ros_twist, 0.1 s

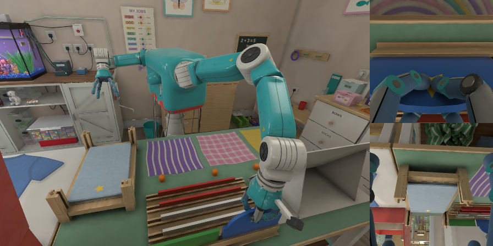R 396 8 226, 7 55 -83, -62 67 40, 126, tips 0 -73 123, 72 0 123, 0 72 123, -72 0 123. L 84 793 108, 0 -1 -100, 83 56 0, 7, tips 0 9 121, 11 0 122, 0 -11 122, -11 0 122. Base. Camera 386 953 546, -38 -78 -50, -91 42 3

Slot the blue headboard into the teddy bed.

right_twist: {linear: {x: 0.000, y: 0.000, z: 0.000}, angular: {x: 0.00, y: 0.00, z: 0.00}}
right_gripper: {position: 0.126}
right_thumb: {thumb_x: 0.000, thumb_y: 0.000, thumb_z: 0.000}
right_index: {index_x: 0.000, index_y: 0.000, index_z: 0.000}
right_middle: {middle_x: 0.000, middle_y: 0.000, middle_z: 0.000}
right_ring: {ring_x: 0.000, ring_y: 0.000, ring_z: 0.000}
left_twist: {linear: {x: 0.002, y: -0.005, z: 0.075}, angular: {x: 0.00, y: 0.00, z: 0.00}}
left_gripper: {position: 0.000}
left_thumb: {thumb_x: 0.000, thumb_y: 0.000, thumb_z: 0.000}
left_index: {index_x: 0.000, index_y: 0.000, index_z: 0.000}
left_middle: {middle_x: 0.000, middle_y: 0.000, middle_z: 0.000}
left_ring: {ring_x: 0.000, ring_y: 0.000, ring_z: 0.000}
cmd_vel: {linear: {x: 0.000, y: 0.000}, angular: {z: 0.00}}
